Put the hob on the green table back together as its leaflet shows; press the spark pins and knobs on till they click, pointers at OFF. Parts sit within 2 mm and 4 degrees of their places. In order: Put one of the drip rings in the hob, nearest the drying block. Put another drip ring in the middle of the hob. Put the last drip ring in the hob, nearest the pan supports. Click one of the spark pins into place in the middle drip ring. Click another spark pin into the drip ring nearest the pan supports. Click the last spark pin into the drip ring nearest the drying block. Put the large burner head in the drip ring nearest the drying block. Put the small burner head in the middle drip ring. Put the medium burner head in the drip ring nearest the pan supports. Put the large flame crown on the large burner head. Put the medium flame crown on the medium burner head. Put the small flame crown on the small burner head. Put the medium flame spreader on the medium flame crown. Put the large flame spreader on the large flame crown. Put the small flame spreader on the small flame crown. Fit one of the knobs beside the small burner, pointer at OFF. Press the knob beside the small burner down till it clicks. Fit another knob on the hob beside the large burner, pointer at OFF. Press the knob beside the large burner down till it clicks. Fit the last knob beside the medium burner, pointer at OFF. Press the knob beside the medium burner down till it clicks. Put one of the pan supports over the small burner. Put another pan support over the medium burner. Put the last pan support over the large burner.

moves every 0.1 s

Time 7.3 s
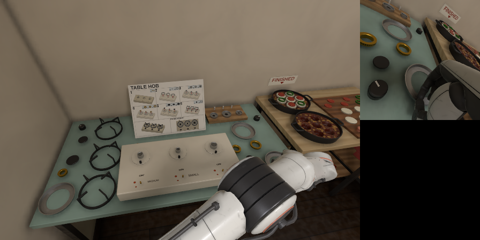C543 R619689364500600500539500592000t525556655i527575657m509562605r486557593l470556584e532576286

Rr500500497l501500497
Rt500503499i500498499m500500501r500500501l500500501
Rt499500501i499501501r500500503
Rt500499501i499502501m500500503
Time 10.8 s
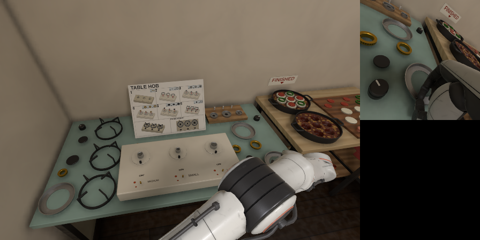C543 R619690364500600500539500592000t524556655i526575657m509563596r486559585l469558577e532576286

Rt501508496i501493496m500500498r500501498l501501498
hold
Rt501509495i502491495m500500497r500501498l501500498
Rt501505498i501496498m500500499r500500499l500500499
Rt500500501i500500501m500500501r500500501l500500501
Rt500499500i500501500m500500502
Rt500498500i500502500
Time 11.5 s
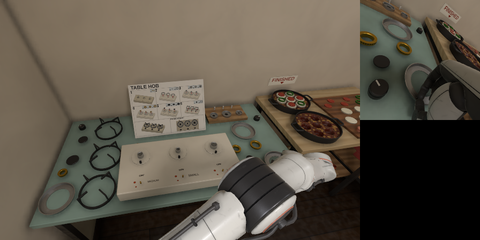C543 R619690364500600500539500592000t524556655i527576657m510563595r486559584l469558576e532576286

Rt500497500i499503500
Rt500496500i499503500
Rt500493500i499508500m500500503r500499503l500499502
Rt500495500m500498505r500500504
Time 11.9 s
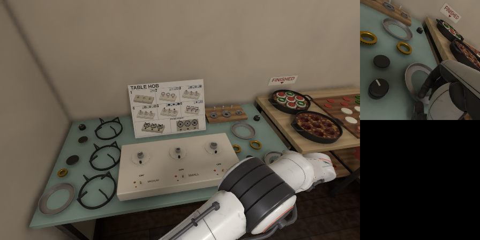C543 R619690364500600500539500592002t524549655i526583657m510562597r486558586l469557578e532576286

Rm499498506r499501505l500499502
Rm499499505r500500503l500500502
Rr500500503l501500502
Rm500501503l501500502
Rr500499502l500500502
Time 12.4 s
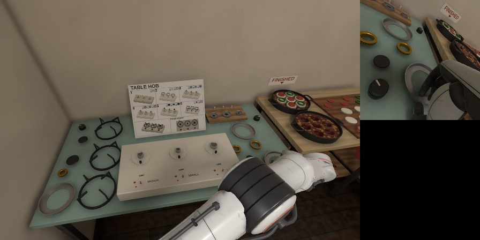C543 R619690364500600500539500592004t524548655i525586657m509561604r486559592l469557581e532576286

Rm500501502r500499502l500500502
R499500499l500500502
R499502499r500499501
Rm500500501r500499501l501499501
R500500500l501499501
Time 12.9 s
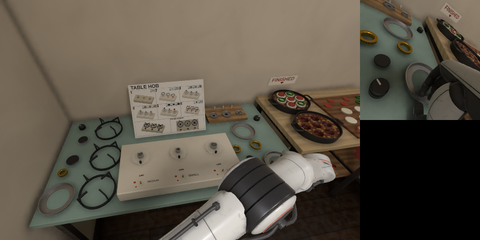C543 R619691364500600500539500592005t524548655i525586657m509562605r486557594l469557583e532576286

R500499500
hold
hold
Rt500505500i500494500
hold
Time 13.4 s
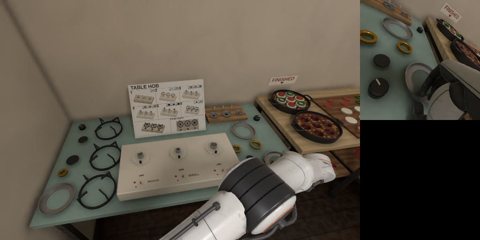C543 R619691364500600500539500592002t524549655i525584657m509561605r486557594l470556584e533577286

Rt500504500i501494500
Rt500503500i501494500
Rt500503500i501494500
Rt500504500i500495500
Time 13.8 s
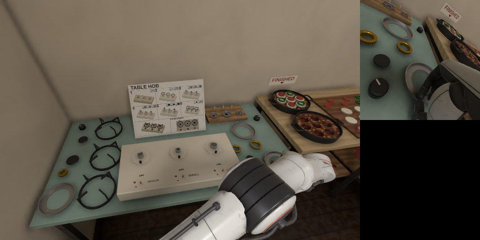C543 R619691364500600500539500592000t524554655i527577657m509561605r486557594l470556584e533577286

Rt500501498i500498498
Rt501505496i501495496m500500497r500501497l501500498
Rt501509495i502491494m500499495r500500496l501501496
Ri502491495m500500495r500500496
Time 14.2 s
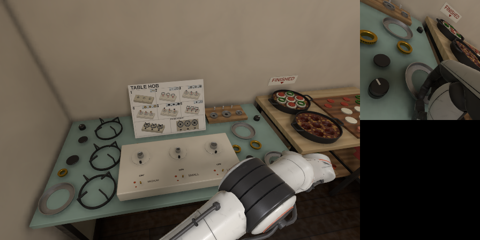C543 R619691364500600500539500592000t525555654i527575656m509561601r486557591l470557581e533577286

Rt501510496i501490495m500500495r500500496l501501496
Ri501490495m500500495r500500496l500501497
Rm500500496r500501496l500501497
Rm500500496r500501496l500501497
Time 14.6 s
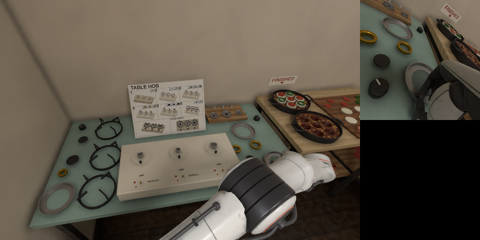C543 R619691364500600500539500592000t524555654i526575657m509561595r486558586l470558577e533577286

Ri502490494m500500496r500501496l500501497
Rm500500496r499501496l500501497
hold
Rm500502498r500502497l500501498
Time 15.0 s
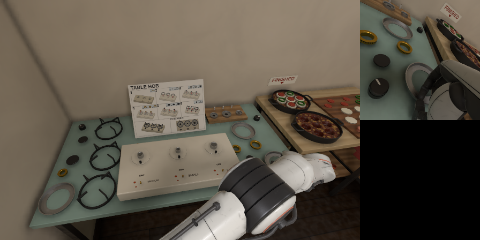C543 R619691364500600500539500592000t524555654i526575657m509562591r486559581l469559573e533577286

hold
hold
R499492499m500501499r499502499
R499485499500501500500
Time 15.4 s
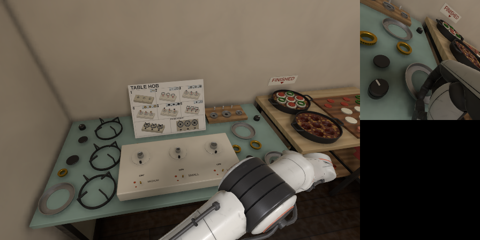C543 R619689364500600500540500592000t524555654i526575657m509564589r486561579l469560572e532576286

R498475500500503500500
R496469500500505500500
R493458502500509499500
R486454503500513499500
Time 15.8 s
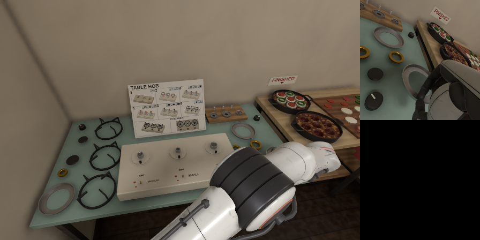C543 R617675364500600501550499587000t524555654i526575657m509564589r485561579l469560572e527567284

R476456506501515499500
R468463509501516500500
R466473510500515500500
R469482509500513499500
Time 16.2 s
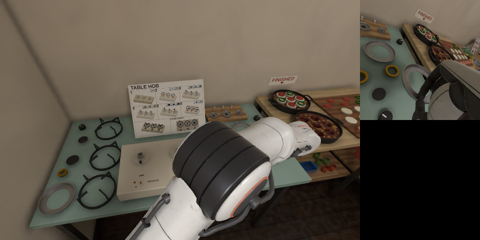C543 R605661368501600502568497573000t524555654i526575657m509564589r485561579l469560572e513552283

R471488507500511499500
R471489507500511500500
R471492508499511500500
R472494508499510500500
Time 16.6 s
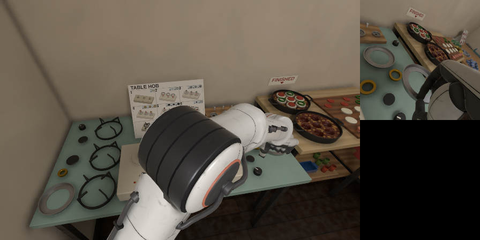C543 R593657371502600502579497561000t524555654i526575657m509564589r485561579l469560572e503545283

R473494508500510499500
R471494508500511499500
R469495509500512499500
R467496509500513499500
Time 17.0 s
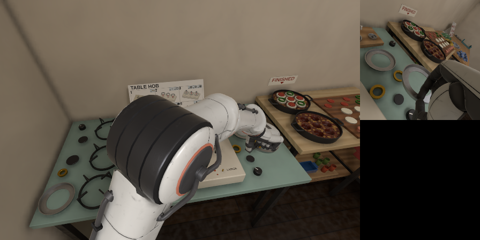C543 R580655375504600503589495546000t524555654i526575657m509564589r485561579l469560572e495541284

R462497510500515499500
R456496512500518499500
R452497514500519499500
R450498515500519499500
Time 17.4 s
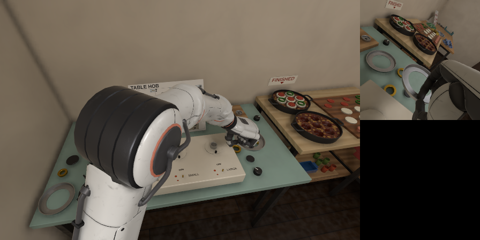C543 R562654381507600502597493521000t524555654i526575657m509564589r485561579l469560572e486540287

R448500515500519499500
R447501515499519499500
R448503514499518500500
R448505514499517500500
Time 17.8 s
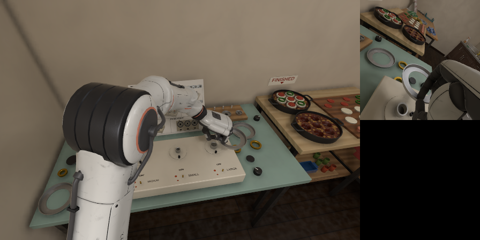C543 R540654387510600501599490493000t524555654i526575657m509564589r485561579l469560572e478542295

R453506512499515501500
R461508510499511501500
R473510507499508501500
R483511504499506501500
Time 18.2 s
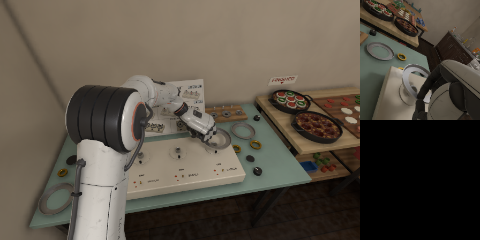C543 R526658391511599498597489478000t524555654i526575657m509564589r485561579l469560572e472548303

R492508501
hold
hold
hold
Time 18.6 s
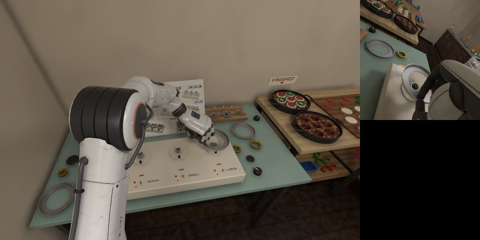C543 R524659391510599498597490476000t524555654i526575657m509564589r485561579l469560572e472549305

R499506499
R499513500501500501500
R499517500
R500516499501500500500
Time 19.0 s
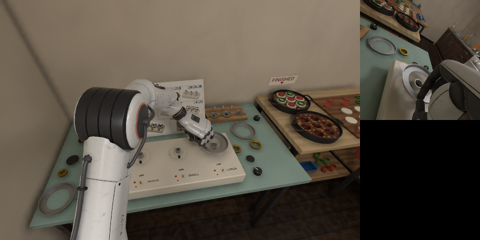C543 R524665392509600498597491476000t524555654i526575657m509564589r485561579l469560572e472551307

R500514499
R500510499501500500500
R500507500
R500506499
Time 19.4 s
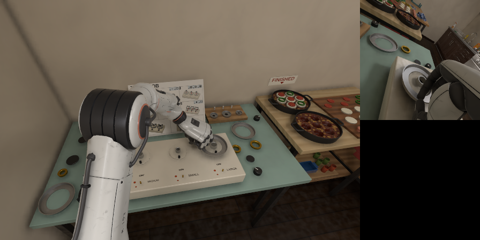C543 R524670392509600499597491476000t524555654i526575657m509564589r485561579l469560572e473553309

R500507499
R500506499
R500503499
hold
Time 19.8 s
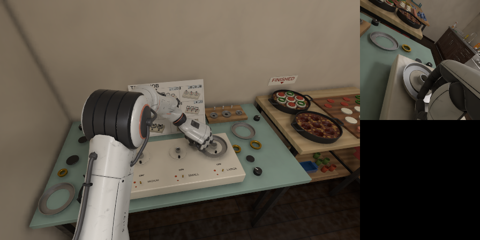C543 R524672392509600499597491476000t524555654i526575656m509564589r485561579l469560572e473554310

hold
Rt501505498i501495497
Rt500499500i500499500
Ri500501500
Rt500498500i500502500
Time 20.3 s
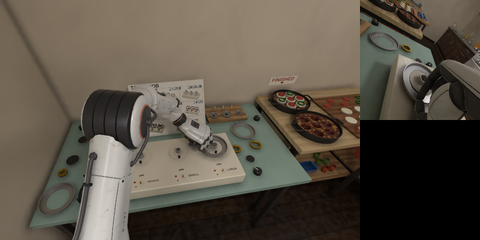C543 R524672392509600499597491476000t524553654i526577657m509564589r485561579l469560572e473554310

Rt500498500i500502500
Rt500497500i499503500
Rt500497500i499506500m500498506r500498505l501497503
Rt501499500m500499508l500498503
Rm500499510r500497509l500499506
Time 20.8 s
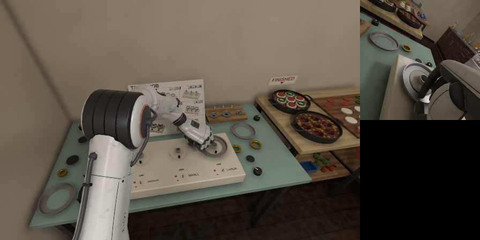C543 R524672392509600499597491476001t524550654i525582657m509562595r486559583l469558575e473554310

Rm500500507r500499506l501499504
R501499499m499500507r500500505l502497505
R502499499m499500503r500500503l501498504
R502499499m500500503r500500503l501499504
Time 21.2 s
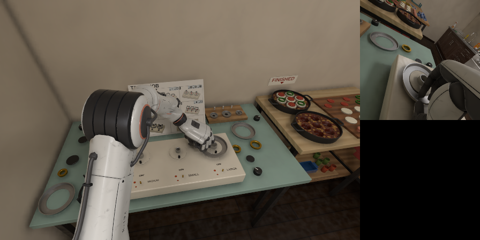C543 R525672392509600499597491476001t524551654i525584657m509562603r486558591l470555581e473554310

Rm500500502r500500502
R501499499r500499502l500500502
hold
hold
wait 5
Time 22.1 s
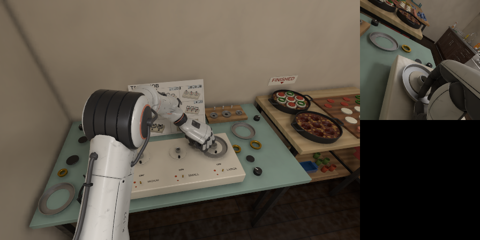C543 R525672392509600499597491476000t524551654i525583657m509562605r486557594l469555584e473554310

R501492499
R499485499
R492480501500500501500
R482480503500500502500
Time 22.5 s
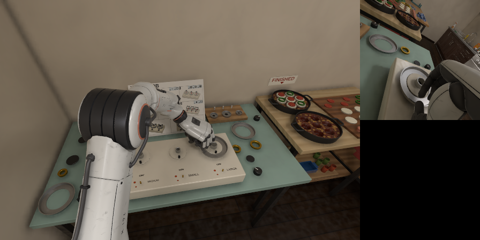C543 R524667392508600499597492476000t524551654i525583657m509562605r486557594l469555584e472552308

R470484506500500502500
R461490508500500503500
R456496509500500504500
R458498508500500504500
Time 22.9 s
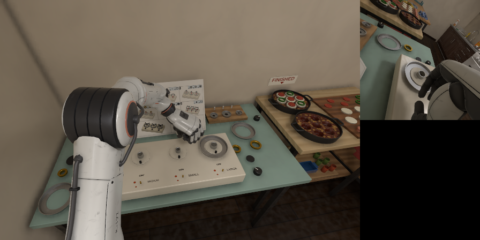C543 R508662396504600500597496476000t524551654i525583657m509562605r486557594l469555584e467551307

R463499507500500503500
R469499506500500503500
R476499504
R484499503500500502500
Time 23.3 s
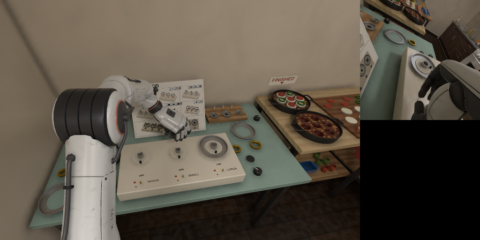C543 R494662398501600500597499476000t524551654i525583657m509562605r486557594l469555584e462552309

R492499501
hold
hold
hold
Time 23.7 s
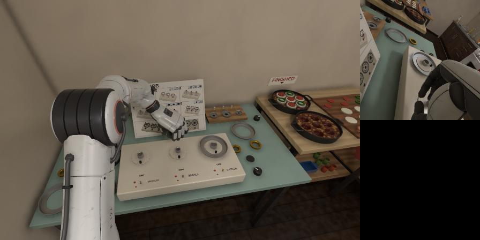C543 R492662399500600500597500476000t524551654i525583657m509562605r486557594l469555584e461552309

B500498500
B500493500
B501484500
B501475500
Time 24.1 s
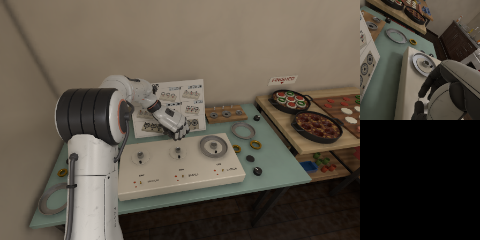C543 R495662400500600500597500476000t524551654i525583657m509562605r486557594l469555584e464552310

R502500500 B502467500
B502461500
B502454501
B502448501
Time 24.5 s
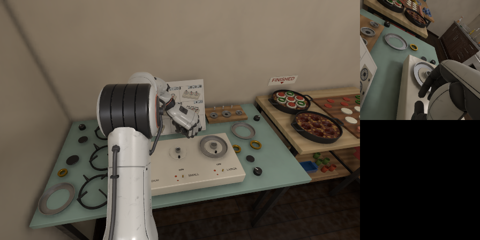C543 R511662404500600500597500476000t524551654i525583657m509562605r486557594l469555584e481552314

B502442500
B503438500
Rm499500501 B503434501
B503431501
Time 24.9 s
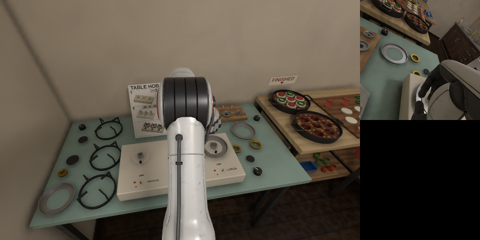C543 R537662410500600500597500476000t524551654i525583657m509562605r486557594l469555584e507552320

B503430500
Ri501500499 B503430500
B503430501
Ri501500500 B503431501
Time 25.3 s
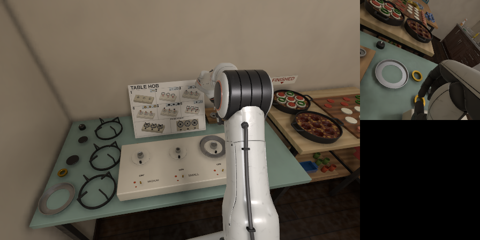C543 R566662417500600500597500476000t524551654i526583656m508562606r486557594l469555584e536552327

B503434500
B503437500
B502441500
Ri499500500m501500500 B502446501
